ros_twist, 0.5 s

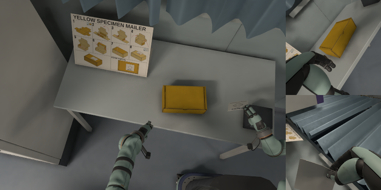R 473 4 987, 80 36 -48, 36 35 87, 0, tips 12 38 103, 14 45 104, 4 45 104. L 340 448 926, -1 -6 -100, -92 40 -2, 60, tips 12 -3 105, 18 -75 105, 3 -76 105. Base. Camera 110 453 2070, 35 2 -94, 6 -100 0

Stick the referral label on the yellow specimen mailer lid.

right_twist: {linear: {x: 0.047, y: 0.177, z: -0.004}, angular: {x: -0.08, y: -0.20, z: 0.20}}
right_gripper: {position: 0.000}
right_thumb: {thumb_x: 0.000, thumb_y: 0.000, thumb_z: 0.000}
right_index: {index_x: -0.002, index_y: -0.001, index_z: -0.003}
right_middle: {middle_x: 0.000, middle_y: 0.000, middle_z: 0.000}
left_twist: {linear: {x: -0.001, y: 0.000, z: 0.000}, angular: {x: 0.00, y: 0.00, z: 0.00}}
left_gripper: {position: 0.060}
left_thumb: {thumb_x: 0.000, thumb_y: 0.000, thumb_z: 0.000}
left_index: {index_x: 0.000, index_y: 0.000, index_z: 0.000}
left_middle: {middle_x: 0.000, middle_y: 0.000, middle_z: 0.000}
cmd_vel: {linear: {x: 0.000, y: 0.000}, angular: {z: 0.000}}
